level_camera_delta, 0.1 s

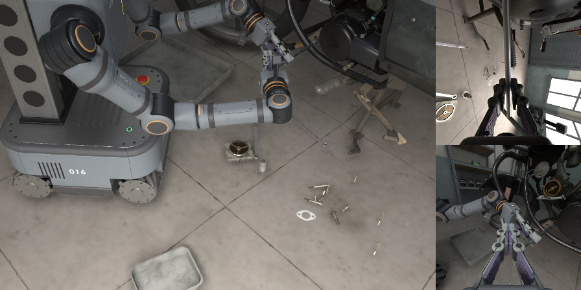R 159 815 1169, -7 -4 100, 100 0 7, 0. L 229 873 1240, 63 41 -66, 28 -91 -30, 9. Camera 1190, 1 72 70, 100 -1 0

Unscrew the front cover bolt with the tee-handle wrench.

R501500495499501502501 L500499499500500500491
